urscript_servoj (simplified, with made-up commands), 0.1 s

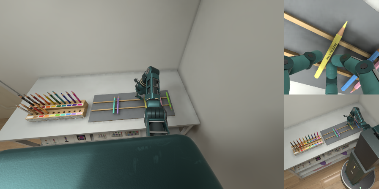R joints -84 51 53 33 -105 93, 101 547 67, 13 0 -99, 99 -1 13, 12, tips 0 -26 153, 8 4 153, -7 4 153. Torso joints 569. Base. Head 85 52. Camera 40 75 717, 5 61 -79, 100 -9 0
servoj([-1.4657, 0.8906, 0.9237, 0.5787, -1.8256, 1.6275])
rq_move(234)
set_thumb([0.000, -0.026, 0.153])
set_index([0.008, 0.004, 0.153])
set_middle([-0.007, 0.004, 0.153])
set_torso([0.569])
set_base([0.000, 0.000, 0.0000])
set_head([1.4825, 0.9064])

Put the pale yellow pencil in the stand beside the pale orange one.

servoj([-1.4716, 0.8893, 0.9281, 0.5747, -1.8254, 1.6329])
rq_move(235)
set_thumb([0.000, -0.026, 0.152])
set_index([0.007, 0.004, 0.153])
set_middle([-0.006, 0.004, 0.153])
set_base([0.006, 0.000, -0.0005])
set_head([1.4812, 0.9071])
